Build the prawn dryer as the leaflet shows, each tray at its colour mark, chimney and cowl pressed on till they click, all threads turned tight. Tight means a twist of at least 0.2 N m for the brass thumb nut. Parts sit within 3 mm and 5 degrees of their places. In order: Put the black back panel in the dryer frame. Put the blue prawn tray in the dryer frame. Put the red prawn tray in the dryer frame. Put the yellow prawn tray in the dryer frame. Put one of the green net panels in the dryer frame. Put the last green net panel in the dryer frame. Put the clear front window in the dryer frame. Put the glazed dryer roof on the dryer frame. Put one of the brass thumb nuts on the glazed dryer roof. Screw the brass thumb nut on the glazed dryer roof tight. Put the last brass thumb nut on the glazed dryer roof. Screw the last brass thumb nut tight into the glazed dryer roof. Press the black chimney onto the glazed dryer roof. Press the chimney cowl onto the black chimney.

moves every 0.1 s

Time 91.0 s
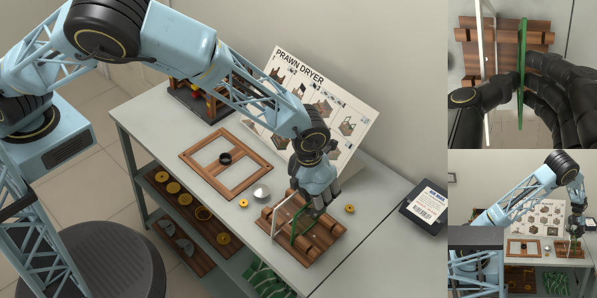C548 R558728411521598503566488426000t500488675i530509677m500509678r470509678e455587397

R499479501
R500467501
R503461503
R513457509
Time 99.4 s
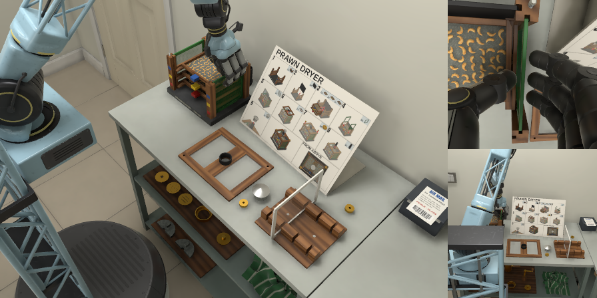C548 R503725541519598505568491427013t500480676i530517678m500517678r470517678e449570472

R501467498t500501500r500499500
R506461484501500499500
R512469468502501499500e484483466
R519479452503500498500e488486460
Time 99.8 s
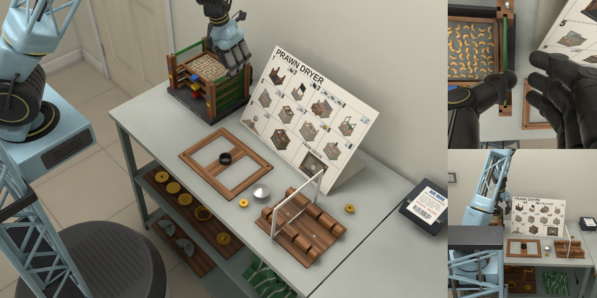C548 R506710532521597507567491426013t500481676i530517678m500517678r470516678e442563463

R522487442503500498500e490489458
R523492439503500498500e490491462
R522494440503500498500e487491472
R523495440504500497500e485490480
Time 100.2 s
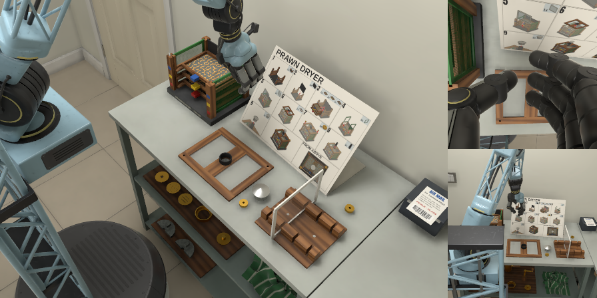C548 R515707510524596511567492426013t500481676i530517678m500517678r470516678e437559448

R523496439504501497500e487492483
R524498438503501497500e491496482
R524500438503500498500e496499479
R524501438504500497500e500502476
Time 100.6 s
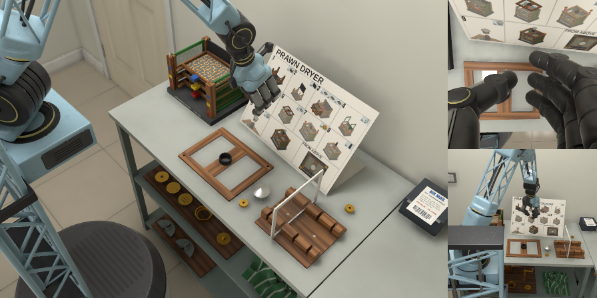C548 R526706482528595517566494425013t500481676i530517678m500517678r470516678e434557440

R524502438504500497500e503504473
R524505438503500497500e506507471
R524507438503500497500e509510469
R524509439504500497500e510512469
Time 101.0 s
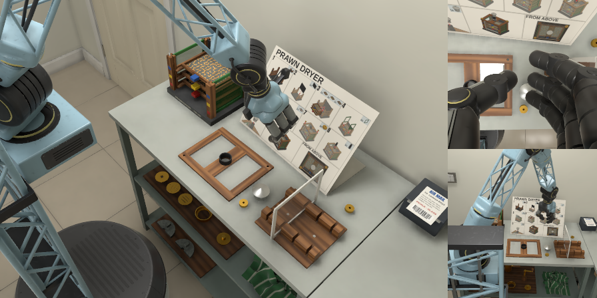C548 R536708456532592521566495425013t500481676i530517678m500517678r470516678e436559428

R524510438504500497500e511514469
R523512439504500497500e511518462
R523513439503500497500e510521453
R523513439503501496500e508524449
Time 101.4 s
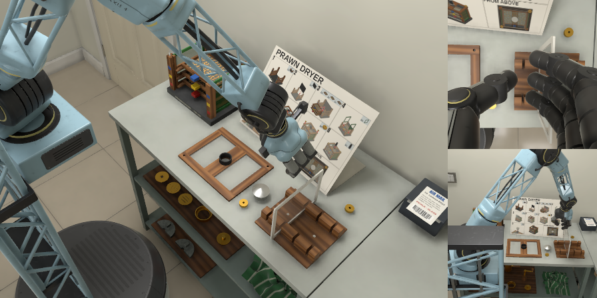C548 R546713431535590526566496425013t500481676i530517678m500517678r470516678e441567412

R522512442504501496500e506525451
R514508462e504518467
R506503484
hold
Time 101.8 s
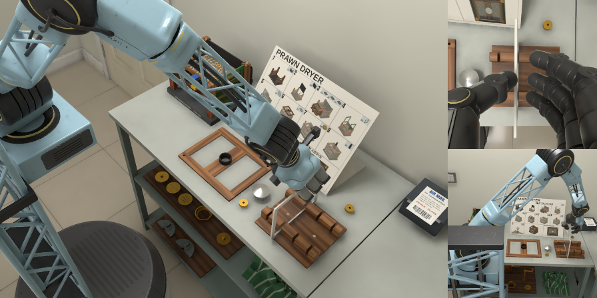C548 R551716417538588529565497424012t500481676i530517678m500517678r470516678e443574398

hold
hold
hold
R498510505499499499500
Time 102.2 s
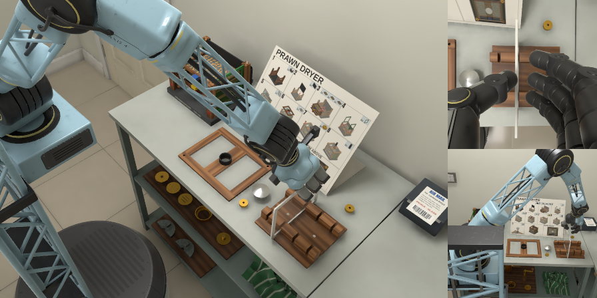C548 R551716418538588528565496424012t500481676i530517678m500517678r470516678e443574399

R496520508
R497528507
R499527503
R499525501
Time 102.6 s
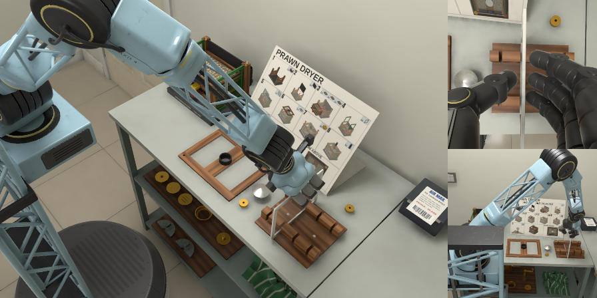C548 R550726420538588528565496425012t500481676i530517678m500517678r470516678e447579396

R500518500
R500510500
hold
hold
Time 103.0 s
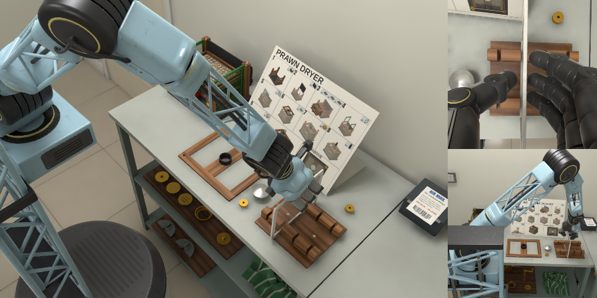C548 R550731420538588528565495425012t500481676i530517678m500517678r470516678e449582394

Rt500501500i500499500m500499500r500498500
Rt500504500i500496500m500495500r500495500
Rr500495500
Rt500504500i500495500m500495500r500495500
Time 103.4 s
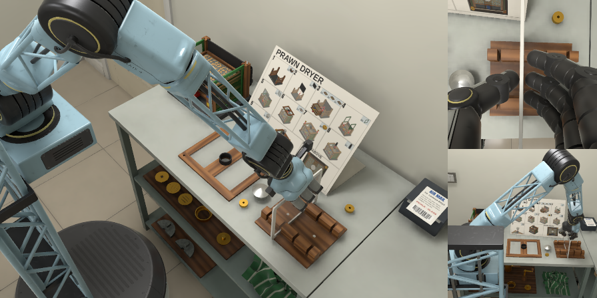C548 R550731420538588528565495425006t500484676i530514678m500513678r470512678e449582394

Rt500504500i500495500m500495500r500495500
Rt500499500i500495500m500495500r500499500
Rt500499500i500495500m500495500
Rt500505498i500499499m500498499r500496498
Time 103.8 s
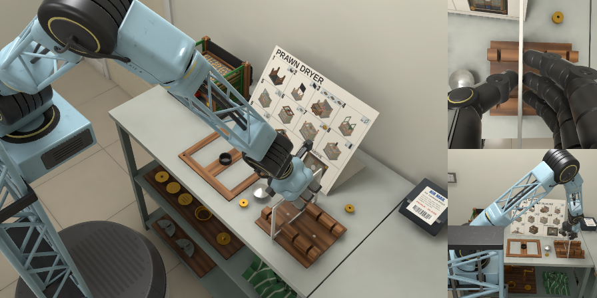C548 R550731420538588528565495425003t500484676i530509678m500510679r470511679e449582394

Rt500517493i500494497m500494497r500490496
Rt500526487i500490494m500490494r500486494
R499500500t500526486i500488494m500487493r500485493
hold
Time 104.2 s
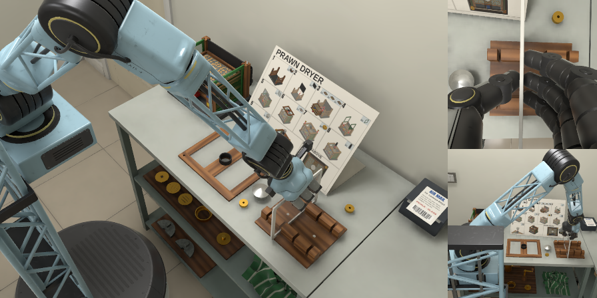C548 R550731420538588528565495425000t500487675i530508677m500509677r470510678e449582394

Rr500484493
hold
hold
R500491500
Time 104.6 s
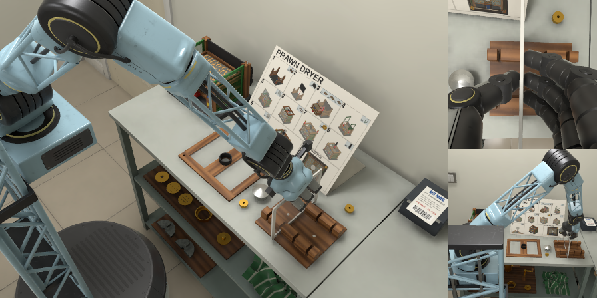C548 R550731420538588528566495425000t500487675i530508677m500509677r470510678e449582394

R500480500
R499468501
R496462505500498500500
R489464517500493500500
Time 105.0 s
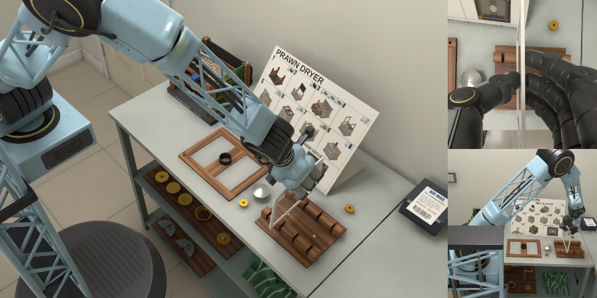C548 R549718421538588528567495426000t500488675i530509677m500509677r470510678e444575398

R482469530500489500500
R476475539500486500500
R473478543500484500500
R473480543500483500500
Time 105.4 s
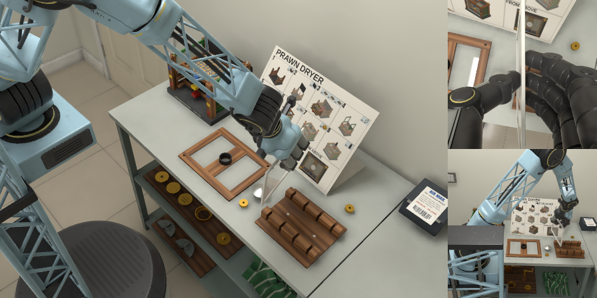C548 R539708437532588535580494441000t500488675i530509677m500509677r470510678e436566403

R473480543500483500500
R473481544500484500500
R473481544500484500500
R472482545500483500500
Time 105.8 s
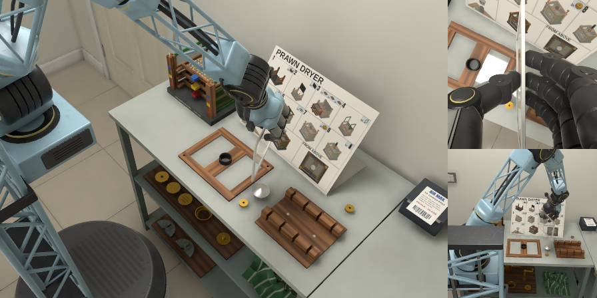C548 R529701453525588540590493458000t500488675i530509677m500509677r470510678e429560409

R472483545500483500500e488491509
R473484545501484500500
R472485544501484500500
R472485545501483500500
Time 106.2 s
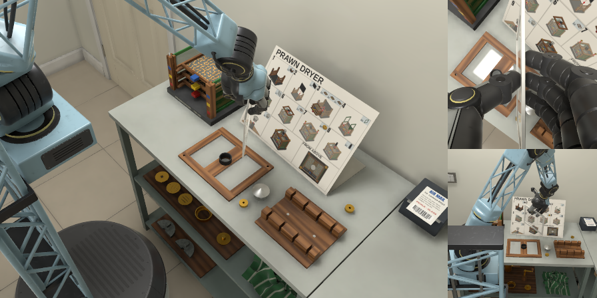C548 R516694474515588545598492483000t500488675i530509677m500509677r470510678e424556414

R472486546500483500500
R472487545500484500500
R472488546500484500500
R472489546501484500500
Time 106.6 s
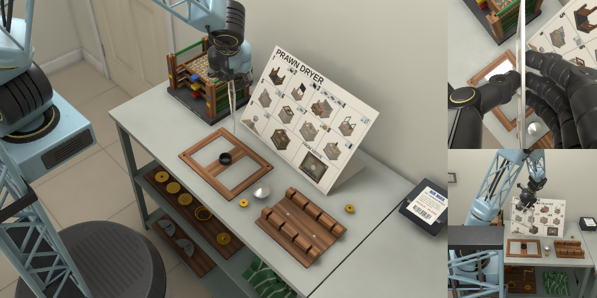C548 R504688493505588547599492506000t500488675i530509677m500509677r470510678e421553420

R472490546501483500500
R471490546501484500500
R471491547501484500500e505500510
R471492547500484500500e508502510
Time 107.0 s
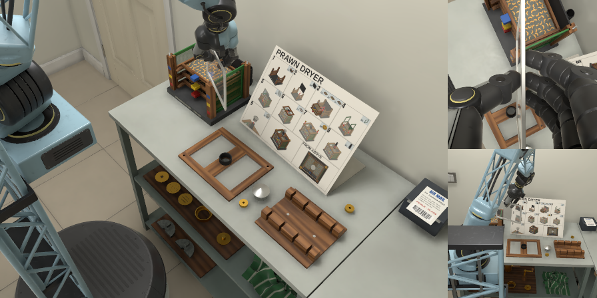C548 R491685513494588547595491529000t500488675i530509677m500509677r470510678e421552426

R472493546500484500500e511503512
R472494547501484500500e512504514
R471495547501484500500
R472495547501484500500
